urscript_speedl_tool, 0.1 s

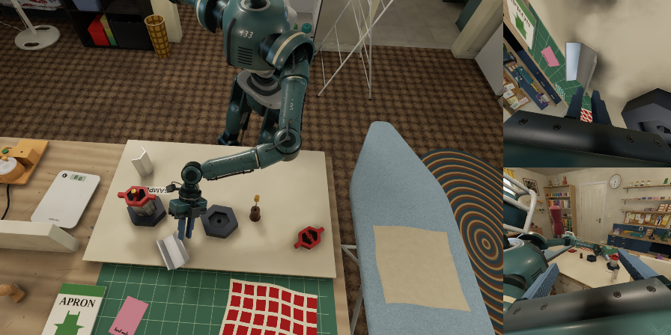R -343 464 1056, 42 12 -90, -87 -24 -43, 110. L -197 890 321, -15 72 -68, 72 55 42, 17. Base. Camera 980, 1 84 55, 100 -2 0

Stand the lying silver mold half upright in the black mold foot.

speedl(in_tool([0.000, 0.000, 0.000, 0.00, 0.00, 0.00]), a=5) # right
rq_move(0) # right
speedl(in_tool([0.011, -0.001, 0.021, 0.00, 0.00, 0.00]), a=5) # left
rq_move(216) # left
set_base([0.000, 0.000, 0.00])
